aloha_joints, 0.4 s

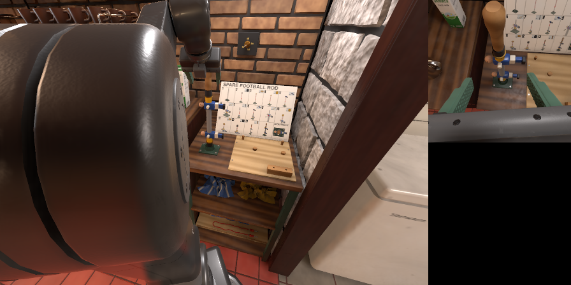R joints 11 -2 76 -9 65 13, 471 -178 377, 62 -26 -74, -39 -92 0, 80. Torso joints 280. Base. Camera -87 -28 530, 77 -25 -58, -31 -95 0
[0.192, -0.039, 1.326, -0.156, 1.131, 0.224, 0.73, 0.280, 0.000, 0.000, 0.000]

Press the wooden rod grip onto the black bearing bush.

done
